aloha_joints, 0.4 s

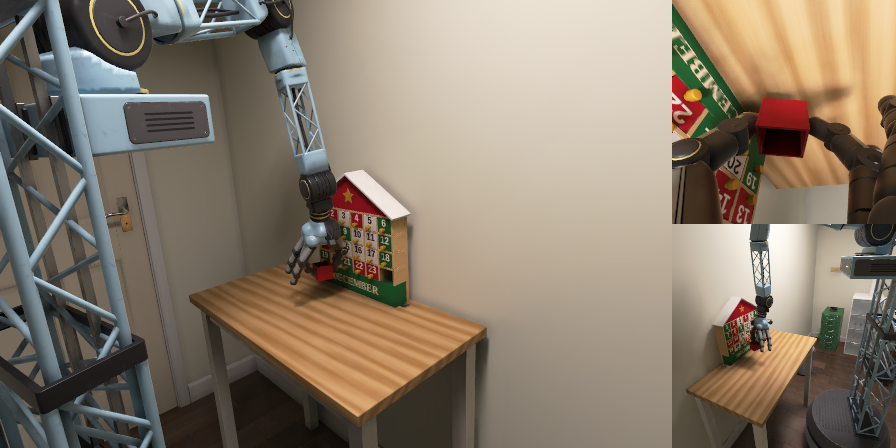R joints -10 72 -11 108 -57 -22 -78, 657 52 115, 20 18 -96, -80 60 -6, 48, tips 0 -38 176, 30 102 173, 0 33 178, -30 102 173. Torso joints 859. Camera -294 -697 562, 78 57 -25, 57 -82 -7
[-0.180, 1.253, -0.189, 1.878, -1.003, -0.389, -1.359, 0.31, 0.000, -0.038, 0.176, 0.030, 0.102, 0.173, 0.000, 0.033, 0.178, -0.030, 0.102, 0.173, 0.859]

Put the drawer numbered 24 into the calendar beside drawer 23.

[-0.243, 1.241, -0.233, 1.984, -0.531, -0.406, -1.177, 0.22, 0.000, -0.032, 0.175, 0.030, 0.095, 0.176, 0.000, 0.024, 0.176, -0.030, 0.095, 0.177, 0.859]
